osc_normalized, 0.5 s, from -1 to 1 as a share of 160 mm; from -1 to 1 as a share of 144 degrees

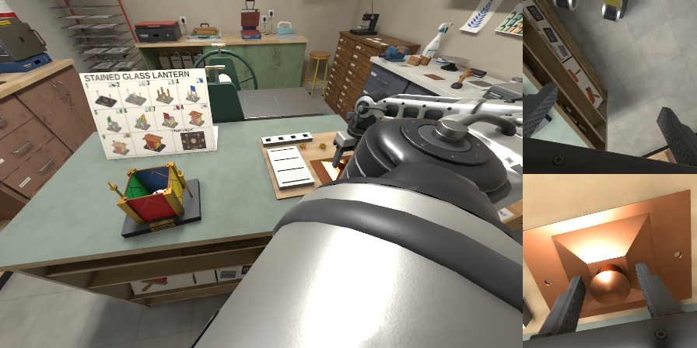R 127 -596 44, 0 1 -100, -67 -74 0, 56. L 237 148 300, 0 0 -100, 0 100 0, 110. Base. Head -53 47. Camera 88 -64 462, 41 -55 -73, -80 -60 0

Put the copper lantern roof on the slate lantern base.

[0.001, 0.001, 0.001, 0.000, 0.000, 0.000, 0.99, 0.000, 0.000, 0.000, 0.000, 0.000, 0.000, -1.00, 0.000, 0.000, 0.000, 0.000, 0.000]
